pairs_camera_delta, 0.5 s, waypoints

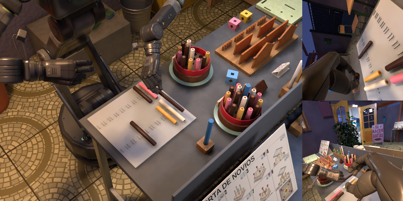R -213 -112 1072, 47 -13 87, 88 12 -45, 24, tips 15 27 124, 23 66 126, 7 66 125, -10 40 66, -21 39 60. L 28 -43 1325, 48 80 35, 54 -59 60, 2, tips 16 -34 124, 16 -58 125, 7 -45 63, -10 -42 56, -22 -40 51. Base. Camera 1932, 0 -62 -79

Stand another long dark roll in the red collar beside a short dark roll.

R: position x=+0 y=+0 z=+0 rotation rx=-0.3 ry=-0.1 rz=-0.2 thumb thumb_x=+0 thumb_y=+0 thumb_z=+0 index index_x=+0 index_y=+0 index_z=+0 middle middle_x=+0 middle_y=-1 middle_z=+0 little little_x=+0 little_y=+0 little_z=+0 | L: position x=+57 y=-103 z=-39 rotation rx=+0.4 ry=-32.4 rz=+2.2 grip=-2 thumb thumb_x=+0 thumb_y=-10 thumb_z=-3 index index_x=+2 index_y=+10 index_z=-4 middle middle_x=+0 middle_y=+0 middle_z=+0 ring ring_x=+0 ring_y=-1 ring_z=+0 little little_x=+0 little_y=+0 little_z=+0 | base forward=+0 left=+0 turn_left=+0.0
